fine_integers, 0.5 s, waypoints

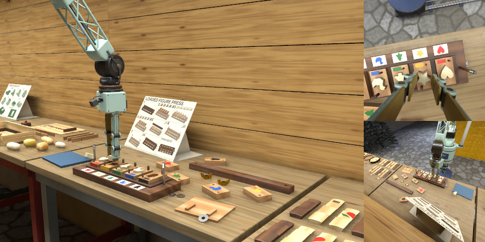R 823 66 945, 0 0 -100, 30 95 0, 41. Base. Camera -4 -1063 1306, 73 66 -17, 67 -74 -1
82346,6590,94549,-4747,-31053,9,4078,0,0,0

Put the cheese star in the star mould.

82348,6601,92263,-4750,-31064,6,3894,1,2,-1
